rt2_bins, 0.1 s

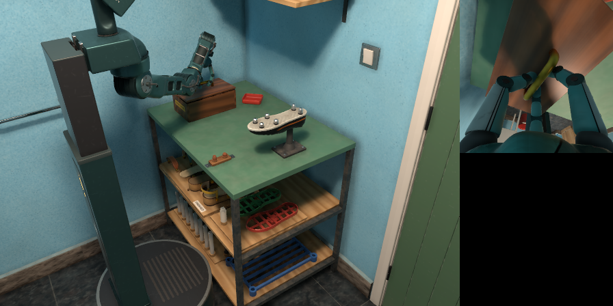R 526 397 140, -1 1 -100, 1 -100 -1, 23, tips 0 -8 152, 22 12 156, -23 13 156. Base. Camera -256 -1260 913, 40 73 -55, 86 -51 -5

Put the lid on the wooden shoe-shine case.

0 128 128 128 130 127 128 242 128 128 128 128 128 128 128 128 128 128 128 128
